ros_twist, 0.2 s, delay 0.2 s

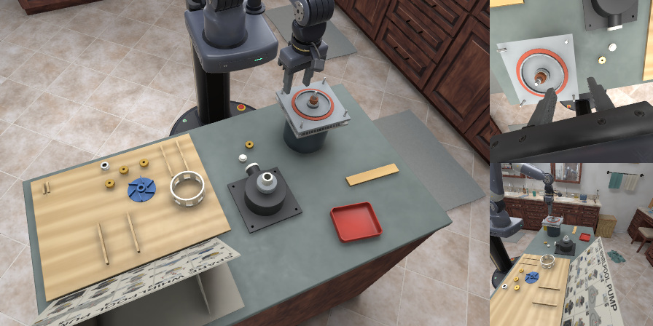R 509 59 1109, 0 0 -100, 18 -98 0, 51. Base. Camera 1113 -317 1782, -51 21 -83, 33 94 3

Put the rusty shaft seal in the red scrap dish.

twist: {linear: {x: -0.007, y: 0.087, z: -0.093}, angular: {x: 0.01, y: -0.01, z: 0.14}}
gripper: {position: 0.041}
cmd_vel: {linear: {x: 0.000, y: 0.000}, angular: {z: 0.00}}
